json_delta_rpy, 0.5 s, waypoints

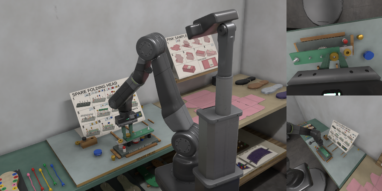R 404 173 909, 0 0 -100, -14 99 0, 27. Base. Camera -876 551 1699, 86 -33 -39, -38 -92 -7

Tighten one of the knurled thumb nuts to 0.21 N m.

{"arm": {"position": {"x": 0.1, "y": -0.1, "z": 0.5}, "rotation": {"roll": -0.1, "pitch": 0.0, "yaw": -61.4}, "grip": 0.00}, "base": {"forward": 0.2, "left": -0.2, "turn_left": 0.0}}
